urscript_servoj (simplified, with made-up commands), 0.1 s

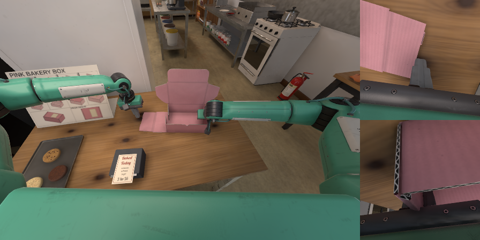R joints 79 39 -101 115 -138 73 -94, 592 -135 27, 54 1 -84, -1 100 0, 11. L joints 95 49 -109 103 -86 72 -123, 569 252 60, -3 -8 -100, -10 99 -8, 0. Torso joints 590. Base. Camera 126 2 575, 63 1 -78, 2 -100 0
right: servoj([1.3835, 0.6808, -1.7594, 2.0008, -2.4155, 1.2696, -1.6384])
right: rq_move(230)
left: servoj([1.6510, 0.8637, -1.8937, 1.7950, -1.4989, 1.2567, -2.1436])
left: rq_move(255)
set_torso([0.590])
set_base([0.000, 0.000, 0.0000])

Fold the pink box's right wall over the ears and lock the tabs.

right: servoj([1.3724, 0.6736, -1.7734, 2.0045, -2.4841, 1.2852, -1.6033])
right: rq_move(233)
left: servoj([1.6319, 0.8637, -1.9204, 1.8140, -1.5916, 1.2326, -2.1511])
set_torso([0.588])
set_base([0.000, 0.000, 0.0002])
